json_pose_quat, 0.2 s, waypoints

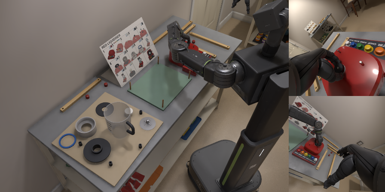R 449 -155 1286, 0 0 -100, 94 35 0, 81, tips 13 -10 103, 18 89 104, 3 90 105, -11 90 102, -24 88 86. L 643 67 960, 0 0 -100, -15 99 0, 28, tips 11 -20 104, 20 -60 106, 5 -61 106, -8 -34 48, -18 -35 43. Base. Camera -582 884 2051, 62 -26 -74, -40 -92 -1
{"right": {"position": [0.449, -0.155, 1.286], "rotation": [0.000, -0.571, -0.821, 0.000], "gripper": 0.081, "thumb": [0.013, -0.010, 0.103], "index": [0.018, 0.089, 0.104], "middle": [0.003, 0.090, 0.105], "ring": [-0.011, 0.090, 0.102], "little": [-0.024, 0.088, 0.086]}, "left": {"position": [0.643, 0.067, 0.960], "rotation": [0.001, 0.076, -0.997, -0.001], "gripper": 0.028, "thumb": [0.011, -0.020, 0.104], "index": [0.020, -0.060, 0.106], "middle": [0.005, -0.061, 0.106], "ring": [-0.008, -0.034, 0.048], "little": [-0.018, -0.035, 0.043]}, "base": [0.000, 0.000, 0.000]}

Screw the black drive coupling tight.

{"right": {"rotation": [0.002, -0.572, -0.820, -0.002]}, "left": {"rotation": [-0.001, 0.420, -0.907, -0.003], "gripper": 0.036, "thumb": [0.011, -0.016, 0.104], "index": [0.021, -0.062, 0.106], "middle": [0.005, -0.065, 0.106], "little": [-0.018, -0.034, 0.043]}, "base": [0.000, 0.000, -0.001]}
